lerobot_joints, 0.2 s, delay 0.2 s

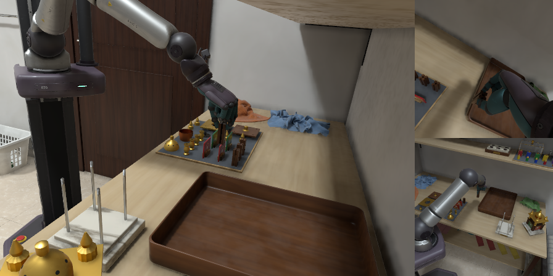R joints -8 55 33 72 -21 24 2, 627 368 202, -10 14 -99, 79 61 0, 6, tips 15 33 124, 16 61 125, 7 45 63, -10 43 56, -22 42 51. Torso joints 735. Camera 1263 -113 472, -77 52 -37, 53 84 8
{"j1.pos": -8.2, "j2.pos": 55.2, "j3.pos": 33.2, "j4.pos": 71.5, "j5.pos": -21.3, "j6.pos": 24.0, "j7.pos": 2.4, "grip.pos": 6, "thumb_x.pos": 15.4, "thumb_y.pos": 32.5, "thumb_z.pos": 124.1, "index_x.pos": 16.1, "index_y.pos": 61.4, "index_z.pos": 125.0, "middle_x.pos": 6.5, "middle_y.pos": 44.8, "middle_z.pos": 62.8, "ring_x.pos": -10.4, "ring_y.pos": 43.0, "ring_z.pos": 55.8, "little_x.pos": -22.0, "little_y.pos": 41.6, "little_z.pos": 50.7, "t1.pos": 734.7}

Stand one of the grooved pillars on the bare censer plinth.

{"j1.pos": 9.1, "j2.pos": 56.5, "j3.pos": 43.4, "j4.pos": 71.5, "j5.pos": -21.5, "j6.pos": 30.2, "j7.pos": -10.0, "grip.pos": 0, "thumb_x.pos": 17.1, "thumb_y.pos": 48.7, "thumb_z.pos": 119.0, "index_x.pos": 18.3, "index_y.pos": 46.5, "index_z.pos": 119.7, "middle_x.pos": 6.5, "middle_y.pos": 44.9, "middle_z.pos": 62.8, "ring_x.pos": -10.6, "ring_y.pos": 43.3, "ring_z.pos": 55.6, "little_x.pos": -21.3, "little_y.pos": 40.8, "little_z.pos": 51.3, "t1.pos": 735.4}
